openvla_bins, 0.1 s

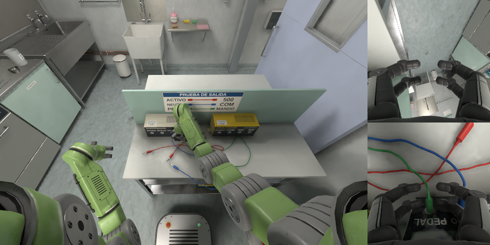R -8 102 893, 0 62 79, -100 -1 1, 27, tips 18 -21 131, 18 21 131, -18 22 131, -18 -22 131. L -429 145 708, -31 13 94, -95 -13 -30, 30, tips 19 23 131, 18 -23 131, -18 -23 131, -18 23 131. Base. Head 0 52. Camera 807, 0 -61 -79

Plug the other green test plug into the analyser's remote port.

128 127 119 128 128 128 57 128 128 128 128 130 128 128 129 128 128 128 128 128 128 128 128 128 128 61 128 128 128 128 128 128 128 128 128 128 128 128 128 128 128 128 128
